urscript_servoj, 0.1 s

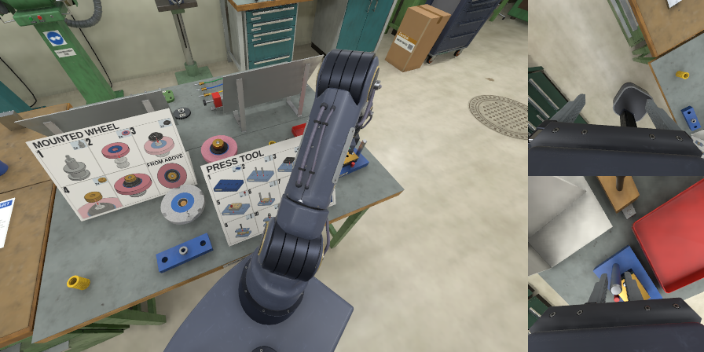R joints 65 29 -22 85 10 49 -122, 137 -676 86, 0 0 -100, 56 -83 0, 30. L joints 10 6 -22 84 -15 80 -6, 359 479 327, 0 0 -100, 42 -91 0, 110. Torso joints 586. Base. Head -52 55. Camera 16 -58 739, 36 -45 -82, -78 -62 0
servoj([1.1376, 0.4976, -0.3775, 1.4807, 0.1766, 0.8487, -2.1288]) # right
rq_move(186) # right
servoj([0.1746, 0.0982, -0.3844, 1.4598, -0.2617, 1.4044, -0.0967]) # left
rq_move(0) # left
set_torso([0.586])
set_base([0.000, 0.000, 0.0000])
set_head([-0.9022, 0.9541])

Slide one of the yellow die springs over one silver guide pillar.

servoj([1.1357, 0.4930, -0.3786, 1.4810, 0.1746, 0.8528, -2.1272]) # right
set_base([0.000, 0.000, 0.0004])
